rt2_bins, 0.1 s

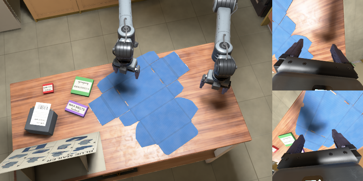R 522 -86 161, 0 0 -100, 0 100 0, 94. L 473 323 148, 0 0 -100, 0 100 0, 94. Base. Camera 1062 160 1343, -36 -14 -92, -30 95 -2

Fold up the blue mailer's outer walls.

0 128 128 128 128 128 128 0 128 128 128 128 128 128 0 130 110 140
